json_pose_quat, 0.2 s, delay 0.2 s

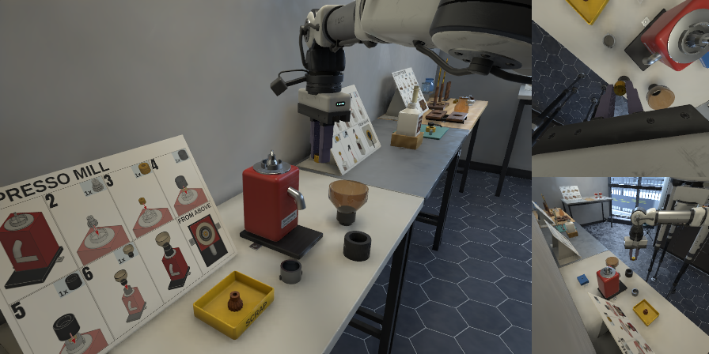R 711 -41 255, 0 0 -100, 75 -66 0, 20. Camera 524 583 471, 41 -83 -38, -90 -44 -1
{"arm": {"position": [0.711, -0.041, 0.255], "rotation": [0.002, -0.911, -0.411, 0.001], "gripper": 0.020}}

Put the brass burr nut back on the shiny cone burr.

{"arm": {"position": [0.799, -0.086, 0.270], "rotation": [0.004, -0.874, -0.486, 0.000], "gripper": 0.000}}
